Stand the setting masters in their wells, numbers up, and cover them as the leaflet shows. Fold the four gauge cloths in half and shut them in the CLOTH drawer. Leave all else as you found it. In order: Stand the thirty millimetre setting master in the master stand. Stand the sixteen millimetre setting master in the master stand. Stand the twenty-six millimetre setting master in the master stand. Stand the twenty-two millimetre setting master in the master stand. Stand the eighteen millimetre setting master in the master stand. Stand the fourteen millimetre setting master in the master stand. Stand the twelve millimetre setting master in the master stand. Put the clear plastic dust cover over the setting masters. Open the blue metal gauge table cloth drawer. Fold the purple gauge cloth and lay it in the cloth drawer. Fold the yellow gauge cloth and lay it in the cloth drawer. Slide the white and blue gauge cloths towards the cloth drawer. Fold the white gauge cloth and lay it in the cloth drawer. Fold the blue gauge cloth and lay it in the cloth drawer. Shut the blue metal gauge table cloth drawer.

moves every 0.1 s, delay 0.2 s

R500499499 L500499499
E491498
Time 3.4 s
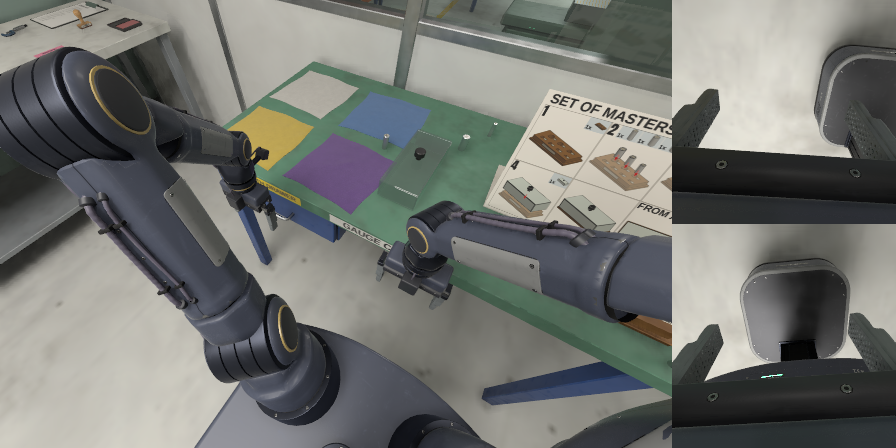C555 R539645308500600500586500449110e569536256 L448652361500600500586500449110e444539306 E531555

E468494
E435489
E402483
E376479
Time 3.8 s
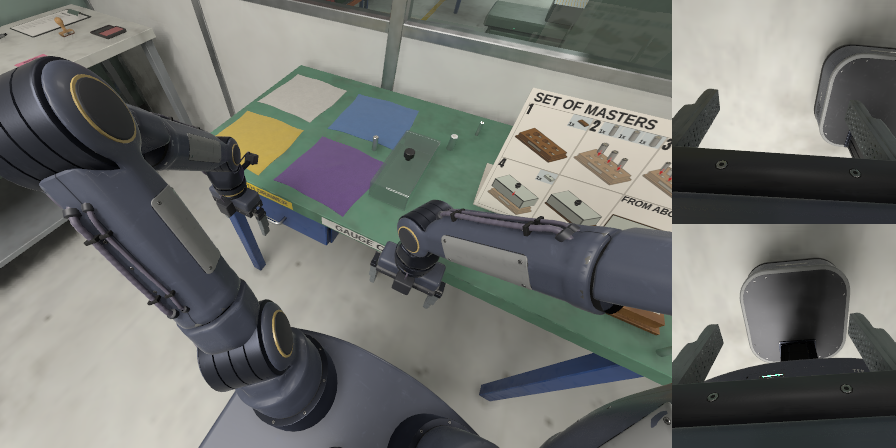C554 R530645311500600500591500459110e566536263 L434653354500600500591500459110e436539298 E525554

R501500499 E364477
L501499499 E366477
E382479
E412484
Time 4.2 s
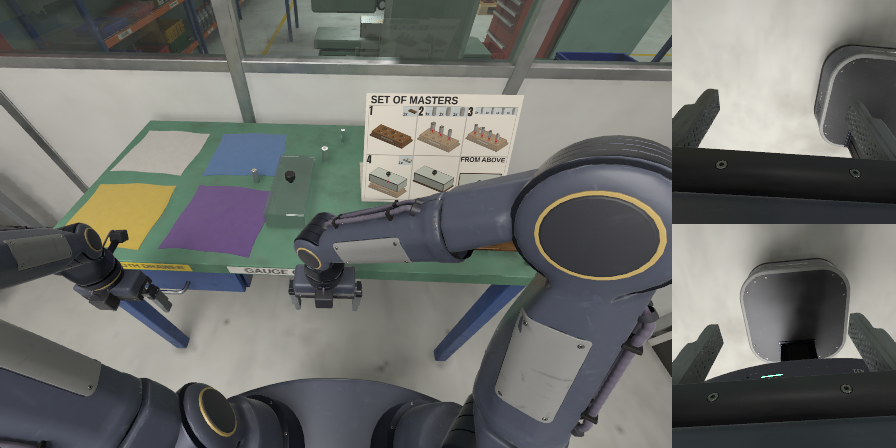C548 R479647312500600500598500519110e536538293 L376655291500600500598500519110e410541247 E489547

E447491
hold
hold
hold
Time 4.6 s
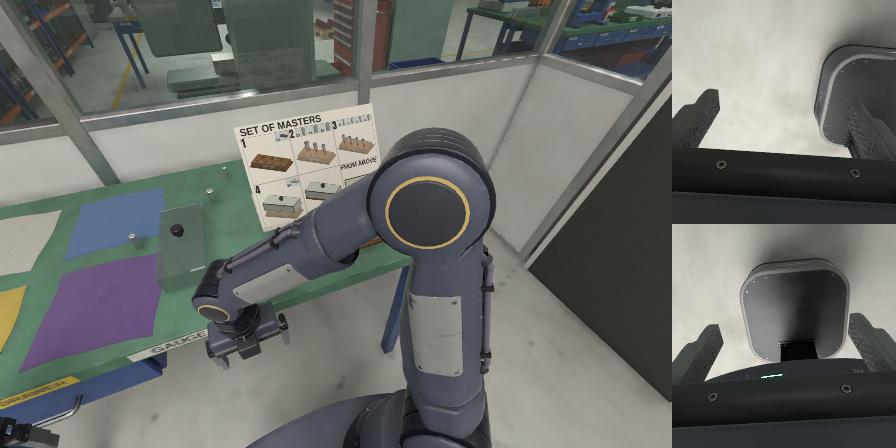C545 R460648304500600500591500542110e520539299 L365656259500600500591500542110e409542224 E476545

hold
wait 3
Re504503511
Re506507522
Re507509526
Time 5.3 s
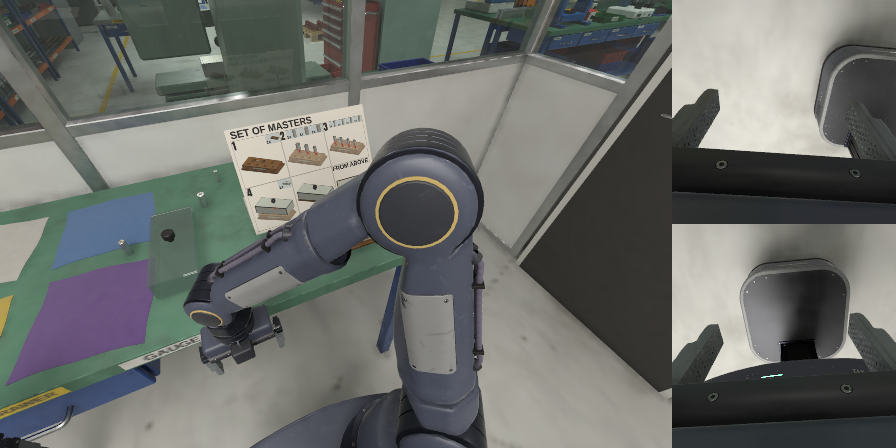C545 R460648303500600500590500543110e520540301 L365656258500600500590500543110e409542223 E475545

Re507511526
Re506512526
Re506514527
Re505516528
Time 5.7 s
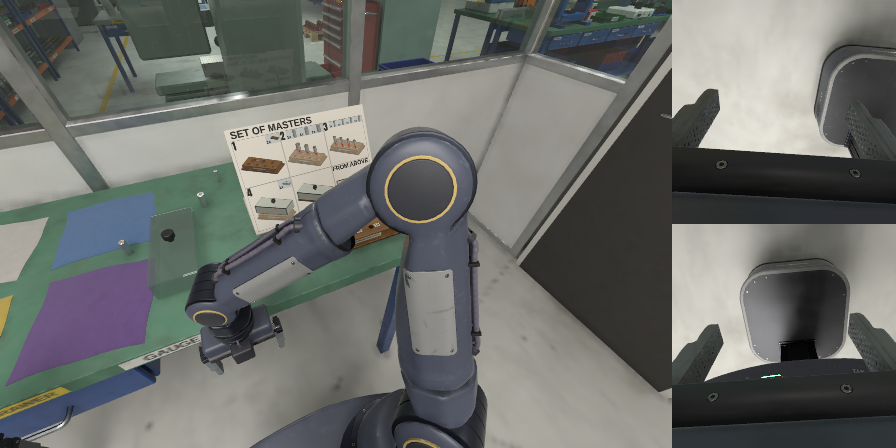C545 R460648303500600500590500543110e523544312 L365655258500600500590500543110e409542223 E475545

Re505518528
Re504520529
Re503523529
Re502526530
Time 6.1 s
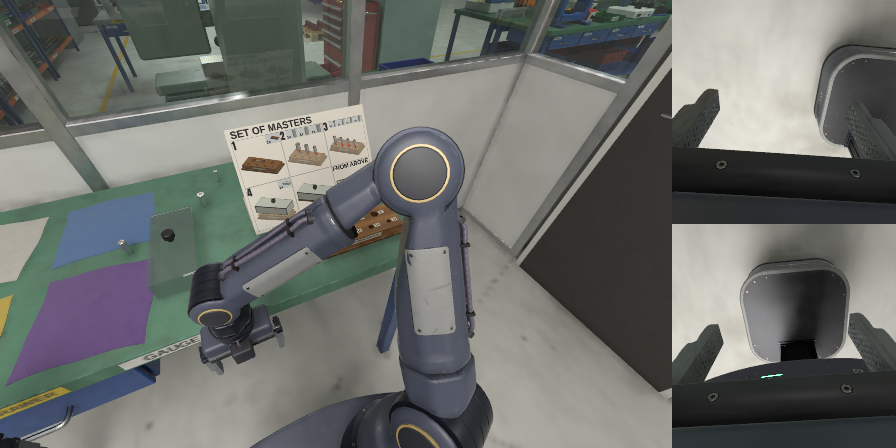C545 R460648303500600500590500543110e525552324 L365655258500600500590500543110e409542223 E475545

Re501530530
Re500533530
Re498536528
Re497539527
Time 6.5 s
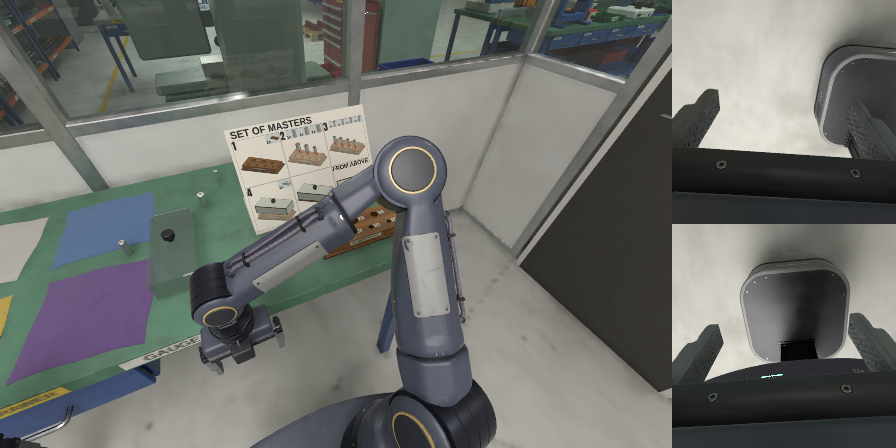C545 R460648303500600500590500543110e526564336 L365656258500600500590500543110e409542223 E475545

Re494543525
Re493545523
Re490547519
Re490542514
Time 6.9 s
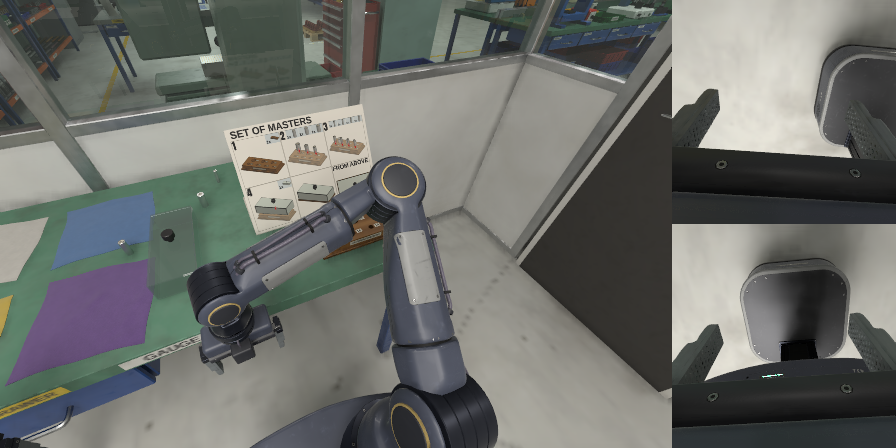C545 R460648303500600500590500543110e524582347 L365656258500600500590500543110e409542223 E475545

hold
Re498508502
R502499499
hold
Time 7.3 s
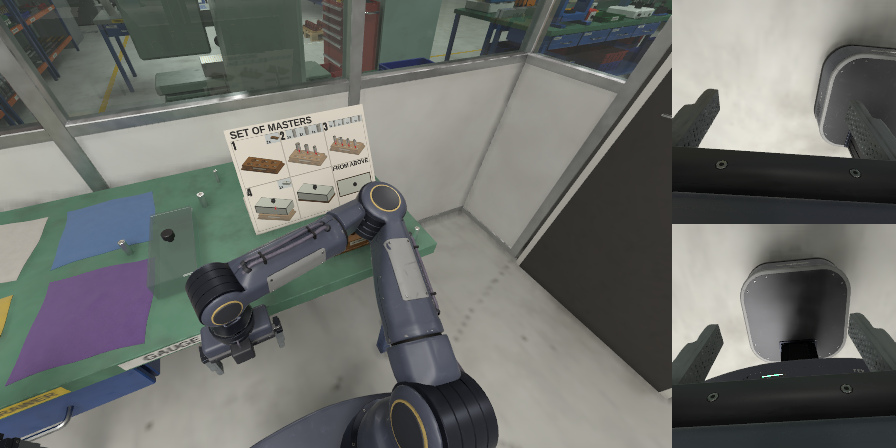C545 R460648303500600500591500542110e521593351 L365655258500600500590500543110e409542223 E475545

hold
R510494504
R519487508
R529481513e534494503
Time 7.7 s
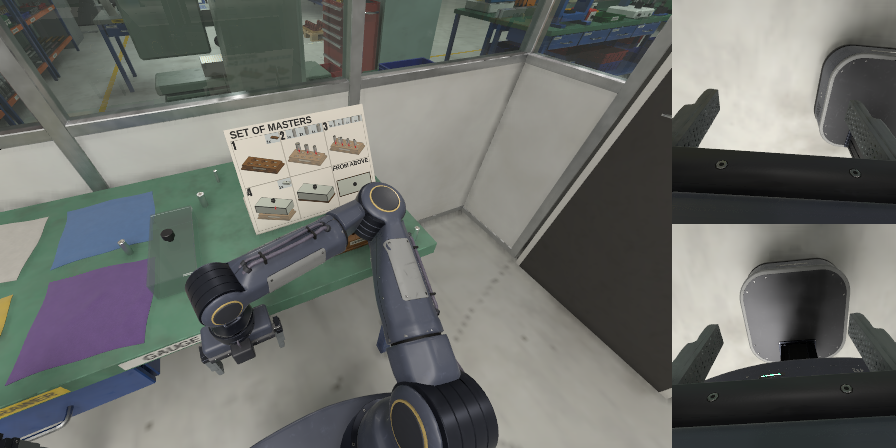C545 R461647304500600500590500543110e523593351 L365655258500600500590500543110e409542223 E475545

R535477516
R538475518e552480494
R538475517e555476488
R539474518500500500500e557474481
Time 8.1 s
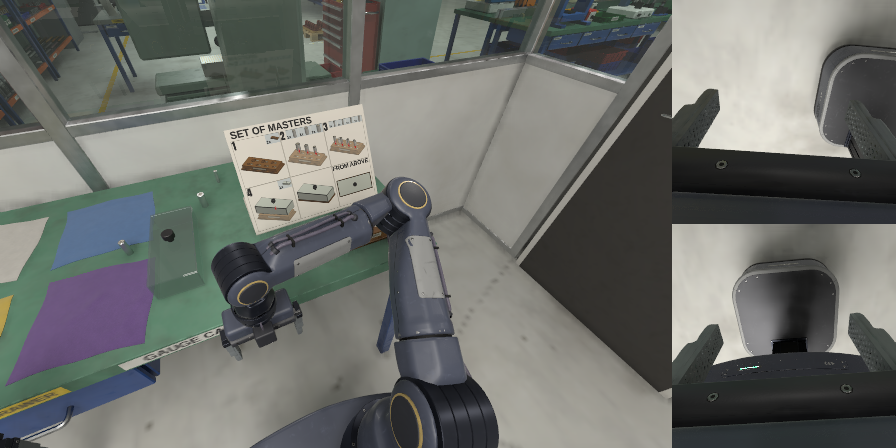C545 R475638310500600500590500543110e541588351 L365656258500600500590500543110e409542223 E475545

R539475518e555480479
R539477518e553482474
R538481520500499499500e551483470
R539486522500497500500e548490469
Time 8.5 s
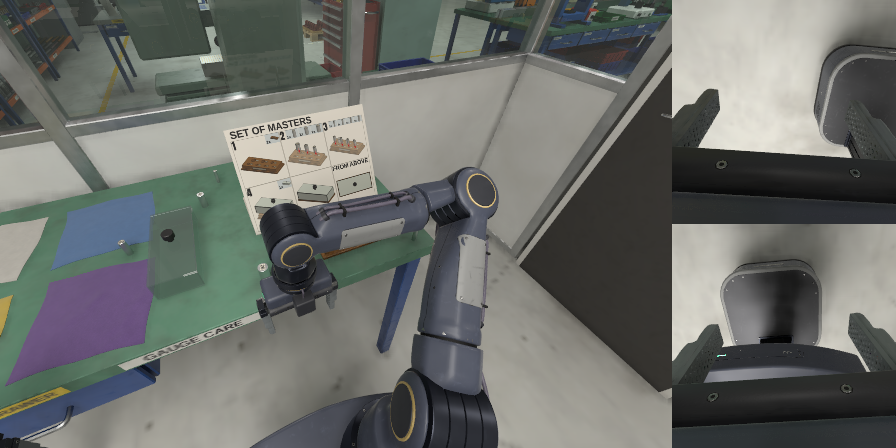C545 R489628318499600500590501543110e565579342 L365655258500600500590500543110e408542223 E475545

R539492524500495500500e545496470
R540496526500495499500e540498469
R540498527501495499500e536494464
R541498527501494500500e532496464
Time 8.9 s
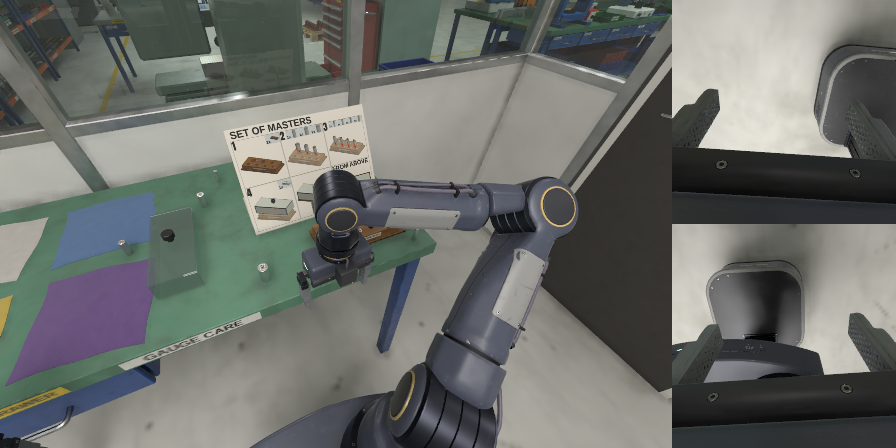C545 R506623328499600500588501547110e585576328 L364656258500600500590500543110e408542223 E475545

R540497527500494500500e526497468
R539498526500495499500e520497471
R541498527501495499500e517497472
R541497527501494500500e513495473
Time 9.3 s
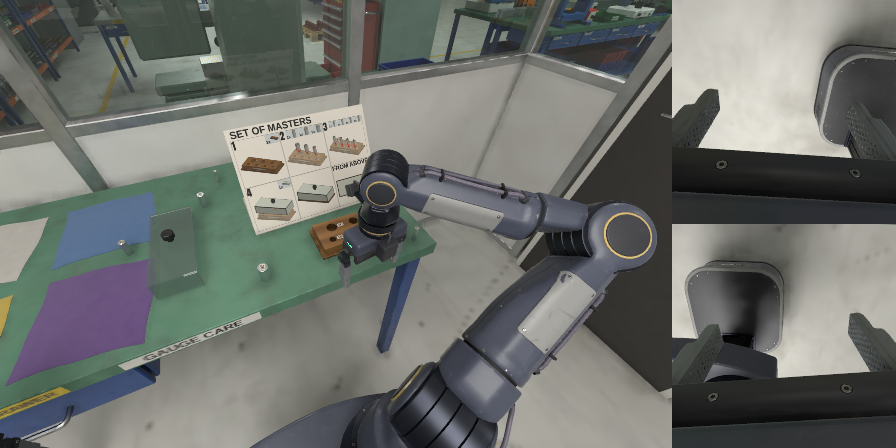C545 R525622341499600499583501555110e598575314 L364655258500600500590500543110e408542223 E475545

R540497526500494500500e510498480
R540498526500495499500e506496483
R540498527501495499500e505497487
R540497527501494499500e502494488
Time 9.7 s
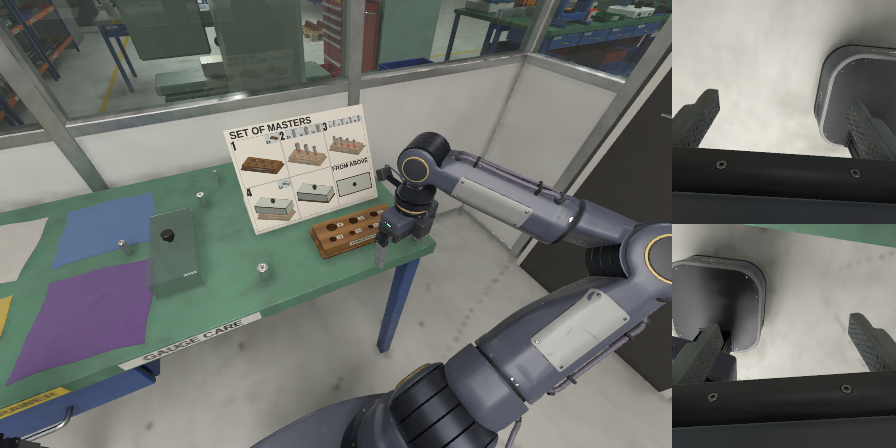C545 R542621353499600499578501562110e602573304 L364655258500600500590500543110e408542223 E475545

R541497527501494500500e502499494
R540497527501494500500e500498497
R539498526500495500500e498497500
R540497527500495499500
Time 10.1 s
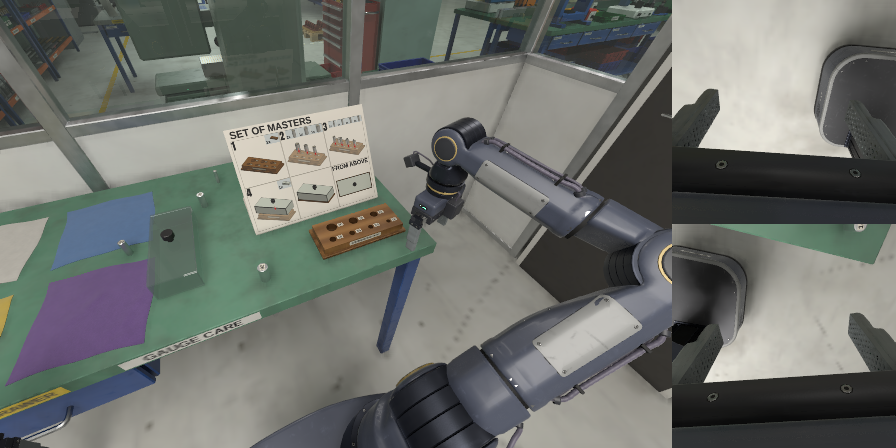C545 R558620364499600500573501568110e603573301 L364655258500600500590500543110e408542223 E475545

R539497527501494499500e498502508
R536498524501495500500e496500508
R532498521501496500500
R524498516501496499500
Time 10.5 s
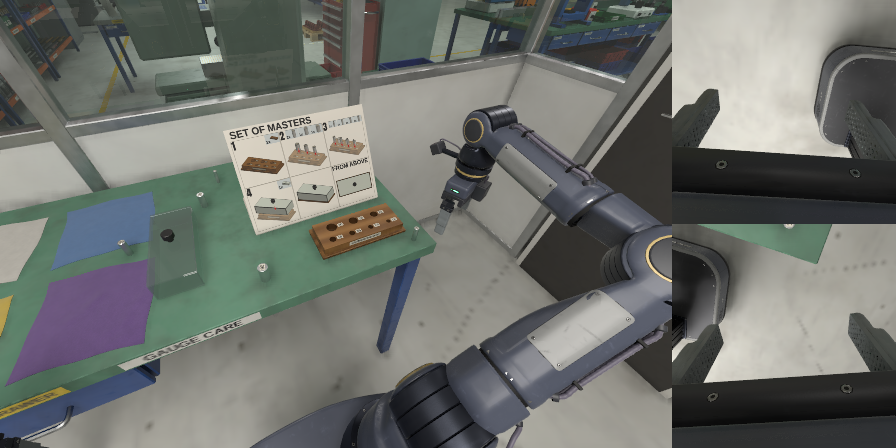C545 R575619376499600499567501574110e602573304 L364656258500600500590500543110e408542223 E475545

R518499512
R509499506500499499500
hold
hold
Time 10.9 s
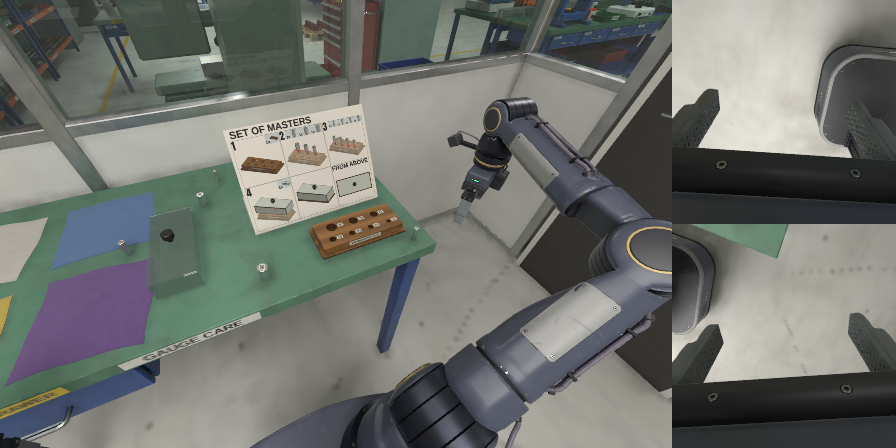C545 R585619382500600500564500577110e601575307 L364655258500600500590500543110e408542223 E475545

R500499499501500500500
R500499499
hold
R499495499e500497501 L500496499e500496500
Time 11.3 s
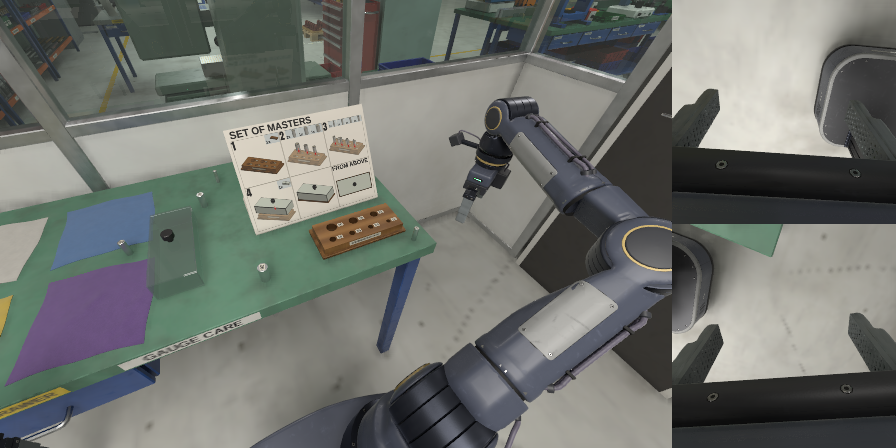C545 R585619383500600500564500577110e601575307 L364655258500600500590500543110e408542223 E475545

R500488499e500490501 L500489499e500489500
R500481499e500483500 L500482499e500482500
R500476498e499479500 L500477499e502479499
R500475498e499478500 L500475499e503479498
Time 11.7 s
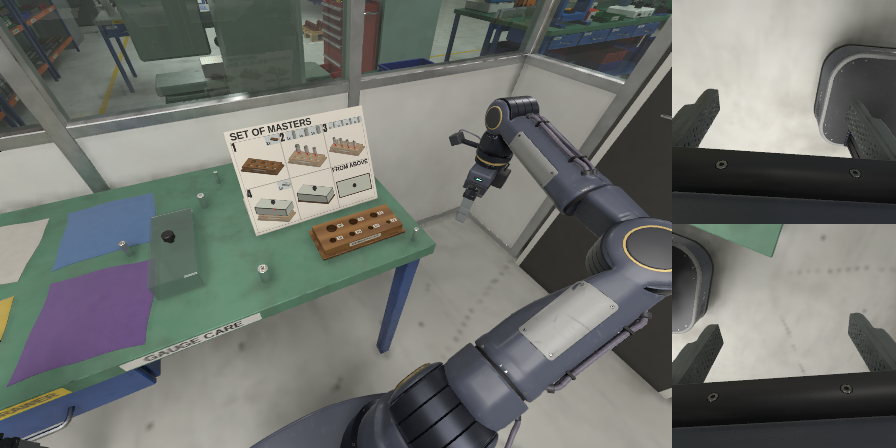C545 R585618383500600500564500577110e601575307 L364655258500600500590500543110e408542223 E475545

R500477499e499480501 L500477499e502480499
R500479499e500480501 L500480499e500480500
R500478499e500479500 L500479499e500479500
R500479499e500479500 L500479499e500479500
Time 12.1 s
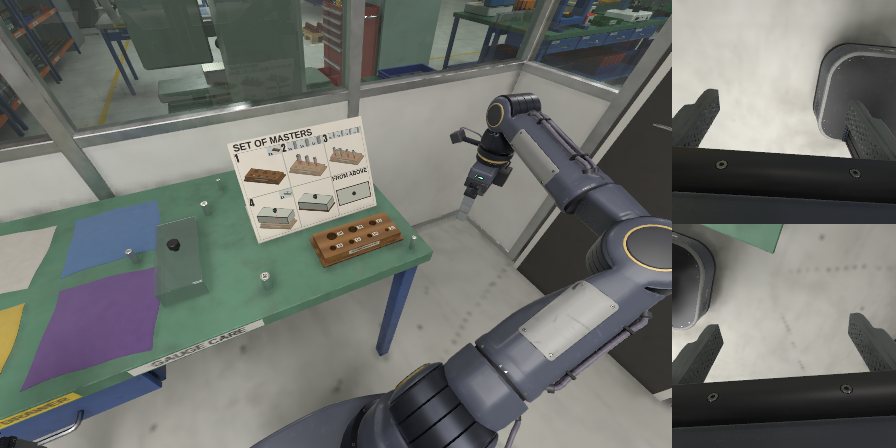C545 R585617383500600500564500577110e601573308 L364654258500600500590500543110e409540223 E475545

R500478499e500479500 L500478499e500479500
R500479498e500479500 L500480499e500479500
R500480498e500480500 L500481498e500480500
R500481499e500481500 L500481498e500480500
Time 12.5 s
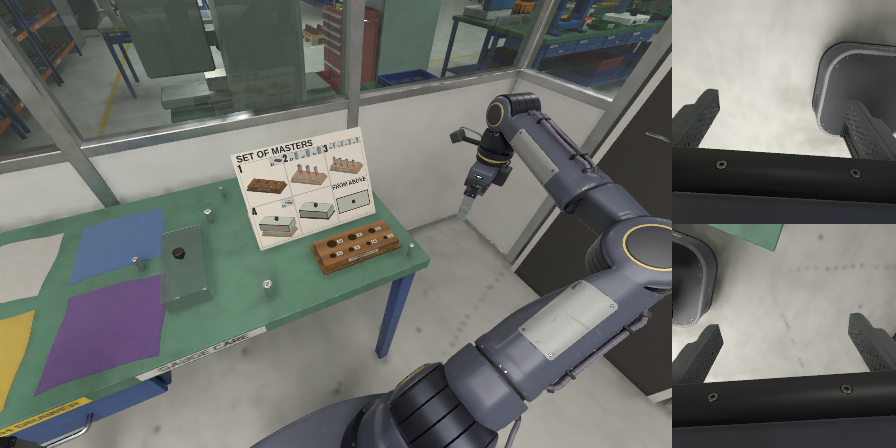C545 R585617383500600500564500577110e601574307 L364654258500600500590500543110e409542223 E475545

R500484499e501482500 L500484499e497481501
R500490499e502487500 L500490499e496486502
L500497499
hold
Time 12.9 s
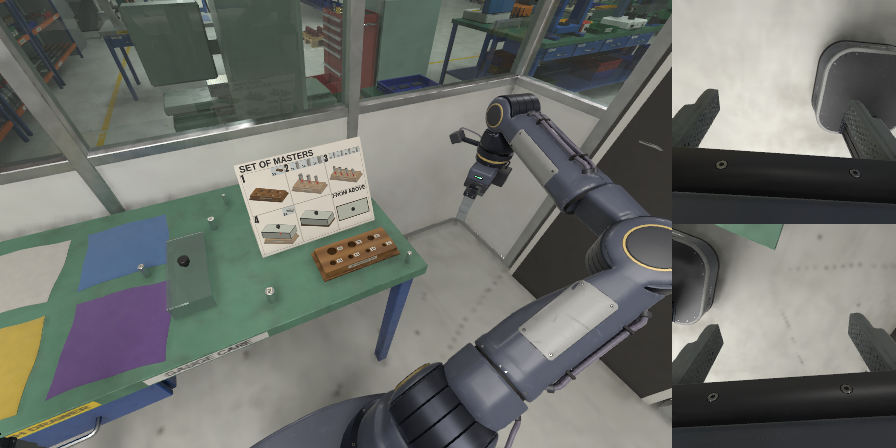C545 R585619383500600500564500577110e601575307 L364655258500600500590500543110e408542223 E475545

hold
hold
hold
hold
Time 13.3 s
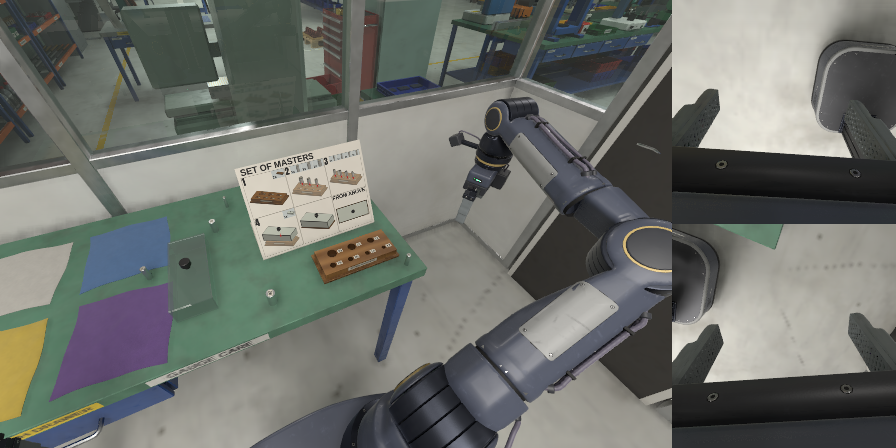C545 R585619383500600500564500577110e602575307 L364655258500600500590500543110e408542223 E475545

R498500499
R493501500499499500500
R487502501499498499500
R482503503499498499500e492495507
R478505503499497499500e489492509
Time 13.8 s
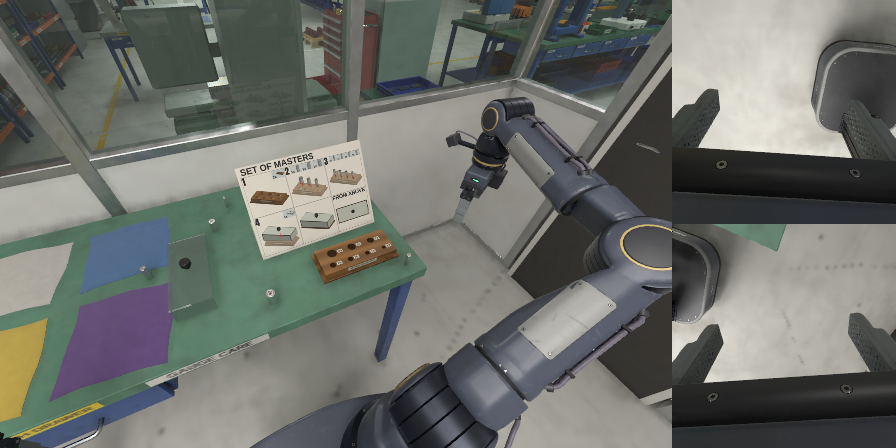C545 R581620383501600499562500578110e601575309 L364655258500600500590500543110e408542223 E475545

R474506502499497499500e489493510
R469507502498497498500e486492512
R465508501498496498500e483491513
R463508500498496497500e481490513
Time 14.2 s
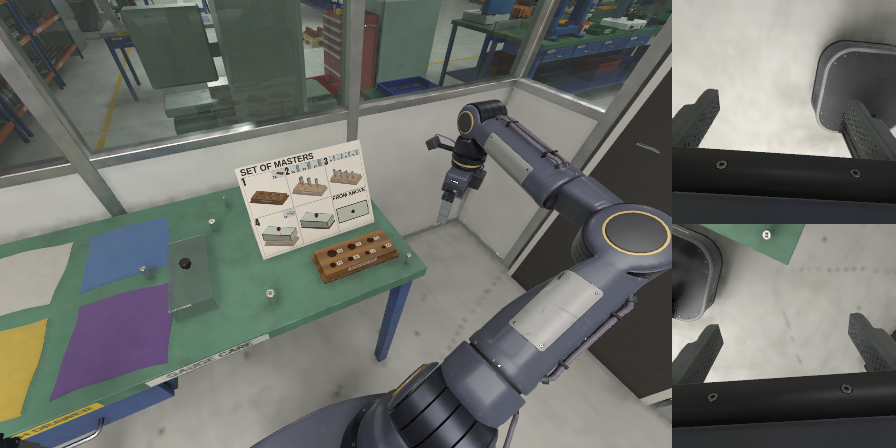C545 R571623385503600497559501580110e595572313 L364655258500600500590500543110e408542223 E475545

R462508497498497497500e480489512
R460509495499497497500e478487511
R458510493499497497500e475486510
R459509490499497497500e474485509
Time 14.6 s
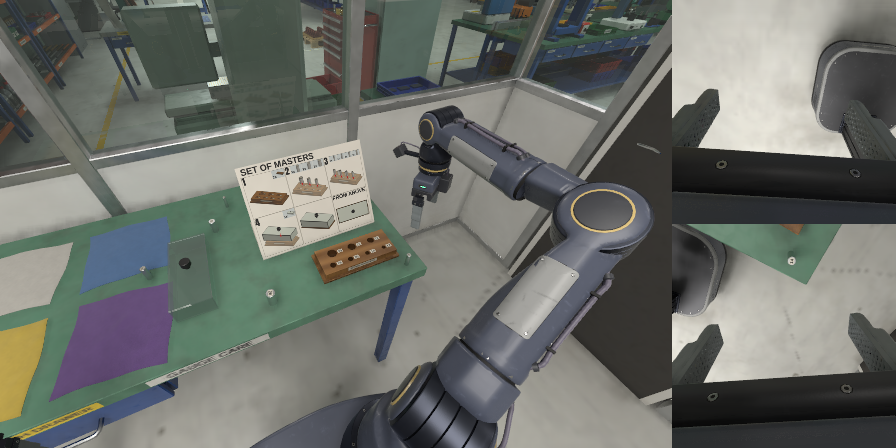C545 R552628384509599494555500584110e587567319 L364655258500600500590500543110e408542223 E475545

R461508487499497496500e473484507
R462508485499499496500e471484505
R464508483499500496500e470483502
R467507481500501497500e471482498
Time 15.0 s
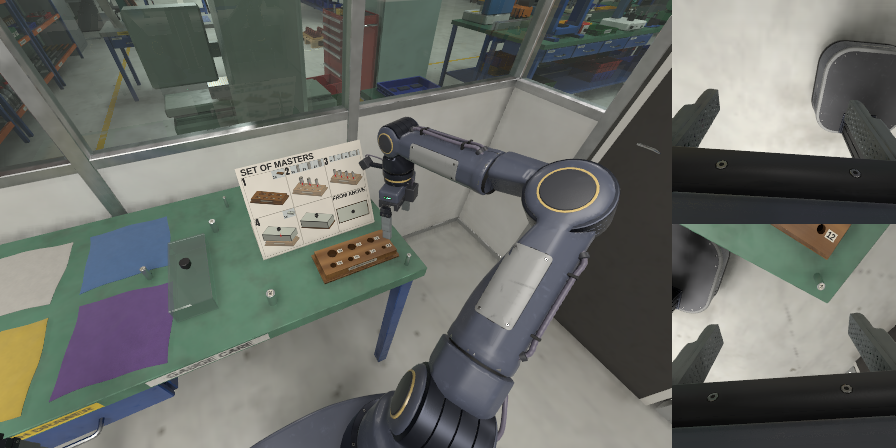C545 R535632379515599493552499585110e575560322 L364655258500600500590500543110e408542223 E475545

R471505479501501497500e472482495
R474504478502502497500e474482492
R477504478502504497500e474483490
R480503477502505498500e476483487
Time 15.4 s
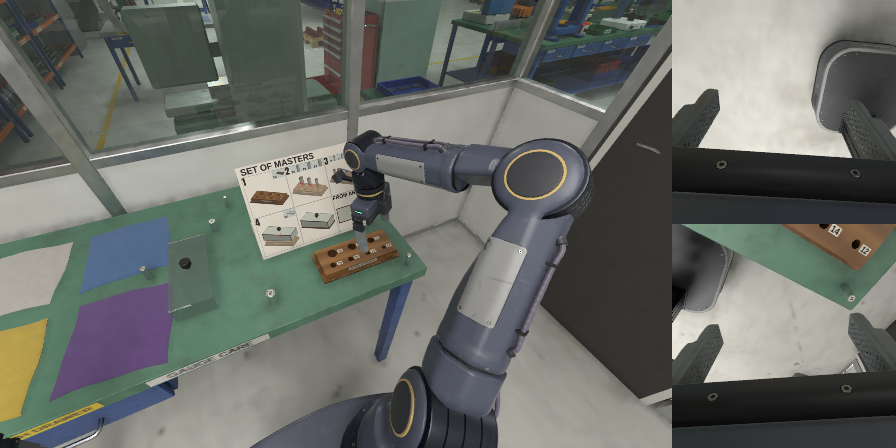C545 R522635370520598494555494584110e563552320 L364655258500600500590500543110e408542223 E475545

R483501477503506499500e479484485
R486500478503507500500e482485482
R488500478503507501500e484486482
R490500479503508501500e487487481
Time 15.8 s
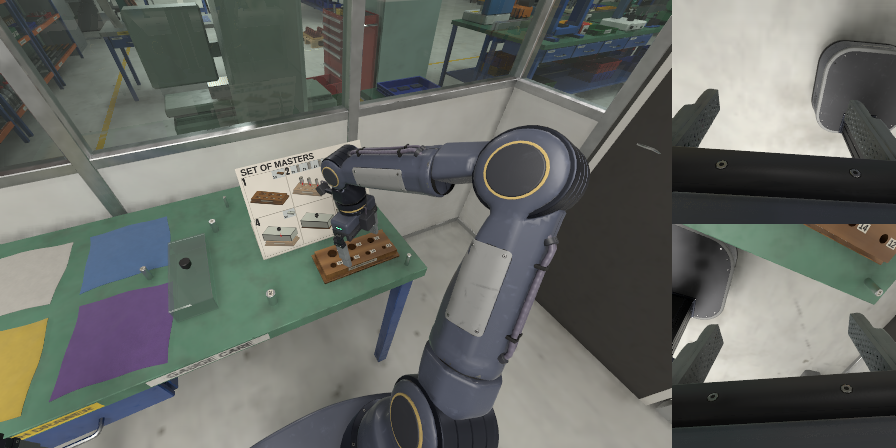C545 R515636360521598496562490578110e553545313 L365655258500600500590500543110e408542223 E475545

R492499480504509502500e490489481
R493499481503509503500e493490480
R494499481503509503500e495491481
R494499482503509504500e497493482
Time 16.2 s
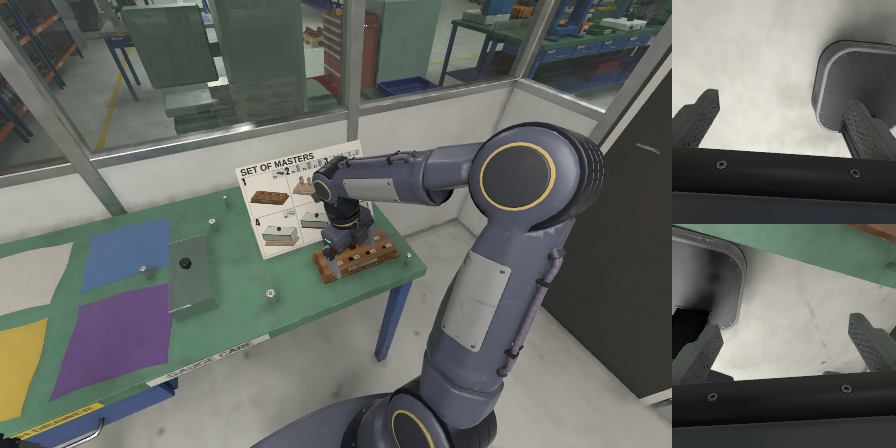C545 R512636352517598498572488568110e549540305 L365656258500600500590500543110e408542223 E475545

R495499483502509504500e499494483
R496499484502509505500e501495484
R497500486502508505500e502496486
R497500487501508505500e503496487
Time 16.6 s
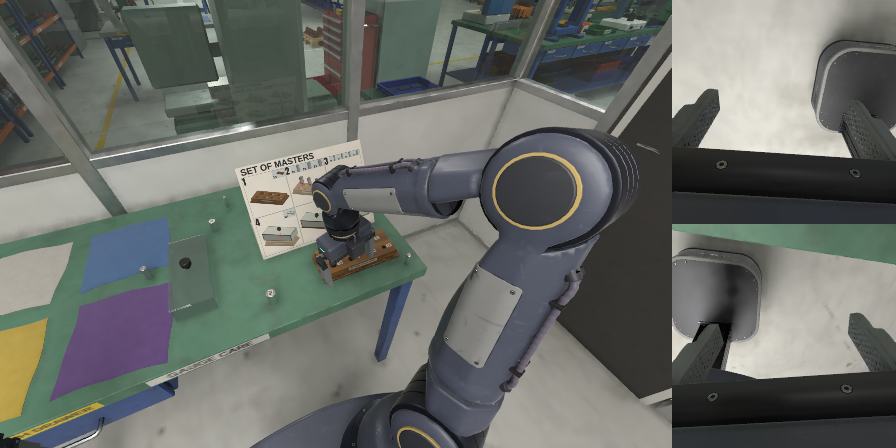C545 R509635346512599500580491559110e549537297 L364655258500600500590500543110e408542223 E475545

R497500487500507504500e503497489
R497500488500506504500e503498490
R498500490500506504500e504499492
R498500492500505504500e504499493
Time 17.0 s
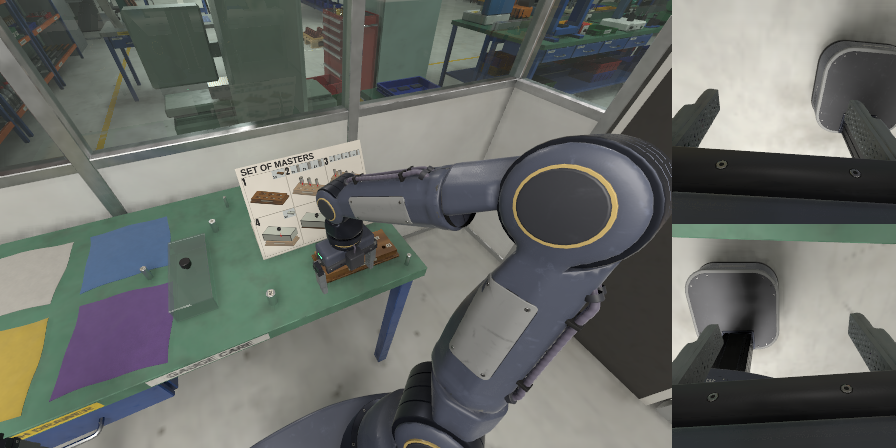C545 R507636340505600500587496549110e550536292 L364656258500600500590500543110e408542223 E475545

R499500493500504503500e503499495
R500501494500503502500e503499496
R500500496500502501500e502500497
R500500497500501501500e501500498
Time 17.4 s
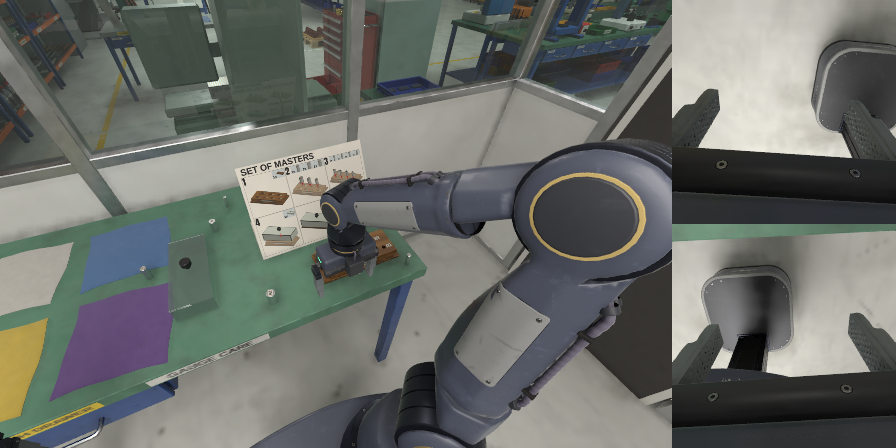C545 R507636338501600500590499544110e551536290 L364656258500600500590500543110e408542223 E475545

hold
hold
R501499499
hold
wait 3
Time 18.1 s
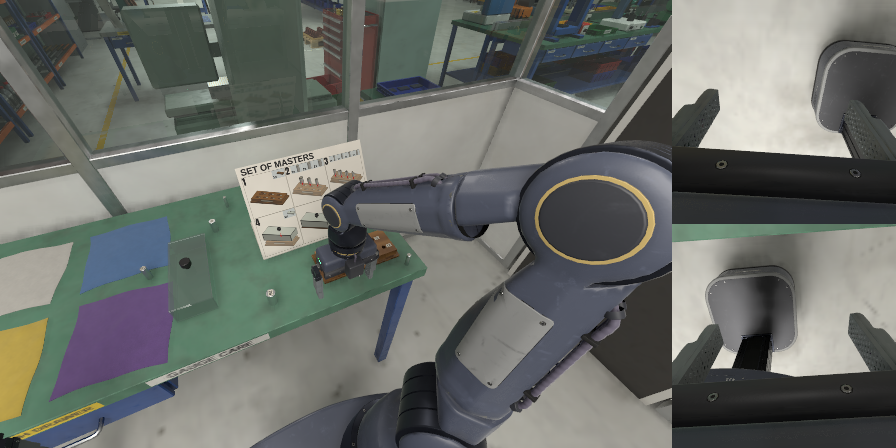C545 R507636337500600500590500543110e552536289 L364655258500600500590500543110e408542223 E475545

R502499499
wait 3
B500498500
B500493500
B500484500
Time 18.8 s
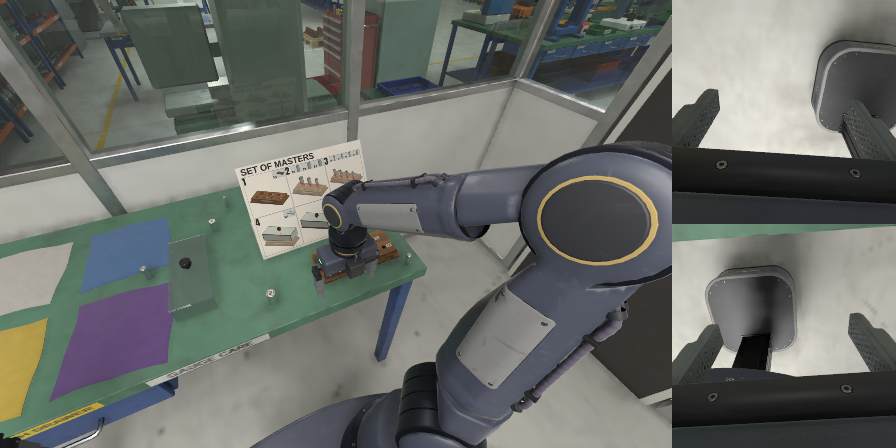C545 R507636337500600500590500543110e552536289 L365656258500600500590500543110e408542223 E475545

B500475500
R503500500 B500466500
B500458500
B500451500
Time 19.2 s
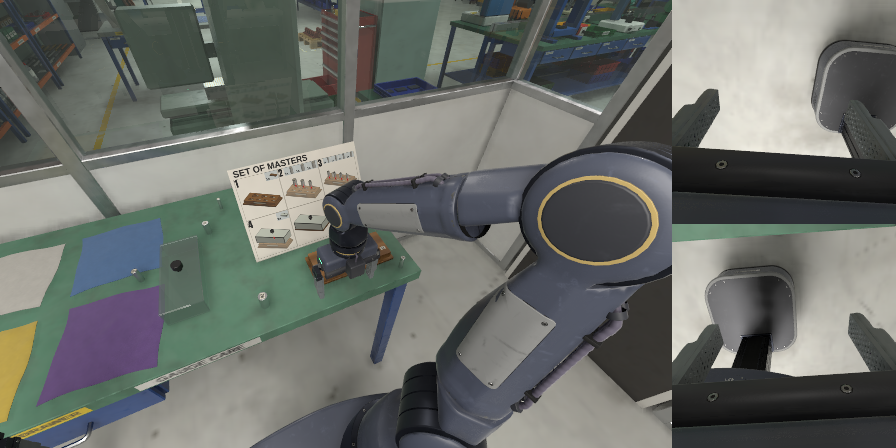C545 R507636337500600500590500543110e551536288 L365655258500600500590500543110e407542222 E475545

B500445500
B500439500
B500435500
B500432500
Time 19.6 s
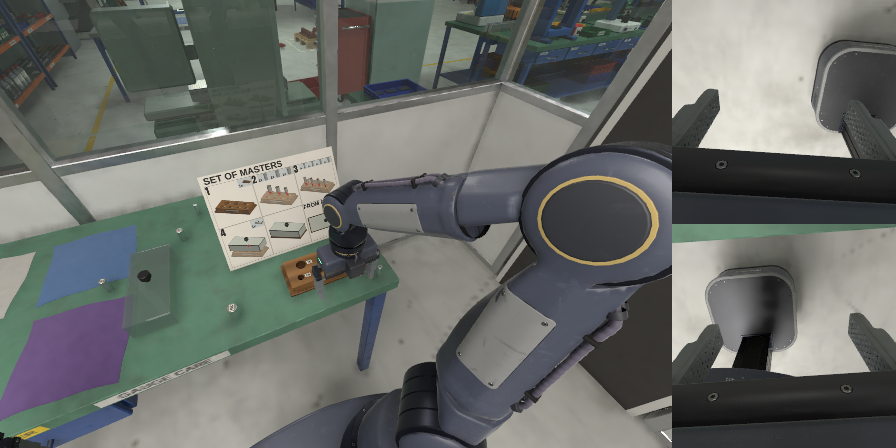C545 R507636337500600500590500543110e549536288 L365656258500600500590500543110e406542222 E475545

B500431500
B500430500
B500429500
B500433500
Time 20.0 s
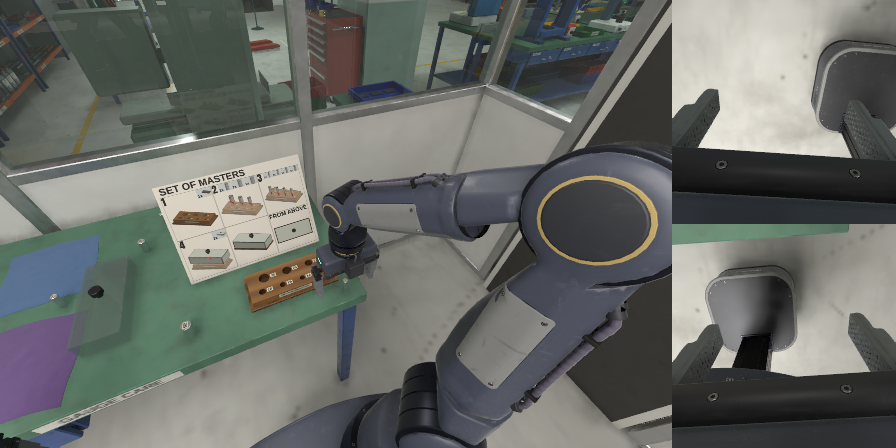C545 R507636337500600500590500543110e553536289 L365656258500600500590500543110e409542224 E475545

B500436500
B500439500
B500445500
B500452500
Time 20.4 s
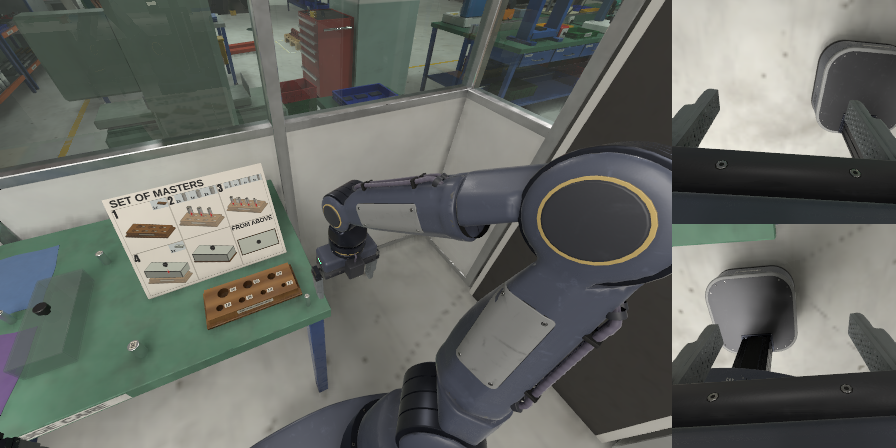C545 R506636337500600500590500543110e552536289 L364655258500600500590500543110e408542223 E475545

B500458500
B500466500
B500474500
B500484500
